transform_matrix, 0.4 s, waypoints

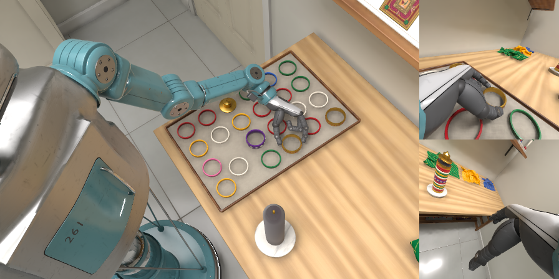R 527 -316 306, 0 0 -100, 99 15 0, 96, tips 15 -12 123, 21 106 124, 4 106 125. L 391 464 27, 33 -73 -60, -91 -41 0, 36, tips 15 -11 124, 15 -80 125, 6 -44 67. Base. Camera 536 -84 1119, -31 38 -87, 91 38 -15
right matrix: -0.154 0.988 0.000 0.527 0.988 0.154 -0.002 -0.316 -0.002 0.000 -1.000 0.306; gripper: 0.096; thumb: 0.015 -0.012 0.123; index: 0.021 0.106 0.124; middle: 0.004 0.106 0.125
left matrix: 0.246 -0.913 0.325 0.391 -0.552 -0.408 -0.727 0.464 0.796 -0.001 -0.605 0.027; gripper: 0.036; thumb: 0.015 -0.011 0.124; index: 0.015 -0.080 0.125; middle: 0.006 -0.044 0.067
base: 0.000 0.000 0.000

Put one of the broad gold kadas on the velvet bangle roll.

right matrix: -0.139 0.990 0.001 0.526 0.990 0.139 -0.002 -0.316 -0.002 0.000 -1.000 0.306
left matrix: 0.245 -0.913 0.325 0.391 -0.552 -0.407 -0.727 0.461 0.797 -0.001 -0.604 0.088; gripper: 0.022; thumb: 0.015 -0.016 0.125; index: 0.015 -0.074 0.125; middle: 0.006 -0.044 0.066
base: -0.001 0.000 0.000
